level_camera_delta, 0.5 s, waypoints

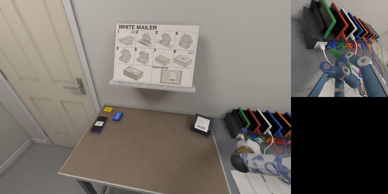R 563 597 415, 73 32 60, 66 -9 -75, 12, tips 0 28 99, 6 4 144, -7 4 144. Base. Camera 720, 0 60 80, 100 0 0

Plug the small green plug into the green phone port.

R505500522524529478488t500500500i495500498m506499497 B500500500
